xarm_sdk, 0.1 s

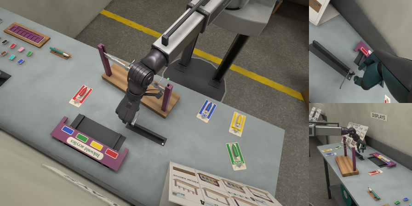R 804 -122 88, -12 -12 -99, 99 5 -13, 7, tips 15 29 122, 15 66 123, 6 36 87, -9 31 78, -19 32 71. Base. Camera 1036 84 820, -42 -19 -89, -49 87 5
arm.set_servo_cartesian([803.9, -121.6, 88.1, -172.6, 6.6, 93.7])
arm.set_gripper_position(60)
arm.move_thumb(15.3, 29.4, 122.2)
arm.move_index(15.5, 65.9, 122.7)
arm.move_middle(5.8, 36.0, 86.9)
arm.move_ring(-9.1, 31.4, 78.4)
arm.move_little(-18.6, 31.9, 70.7)
base.move(0.0, 0.0, 0.0)

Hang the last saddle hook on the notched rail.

arm.set_servo_cartesian([808.2, -112.5, 75.0, -173.4, 7.2, 94.6])
arm.set_gripper_position(64)
arm.move_thumb(15.4, 28.9, 122.4)
arm.move_index(15.5, 65.9, 122.6)
arm.move_middle(5.7, 36.1, 87.1)
arm.move_ring(-9.3, 31.4, 77.9)
arm.move_little(-18.1, 32.1, 71.2)
base.move(-0.1, 0.2, 0.0)
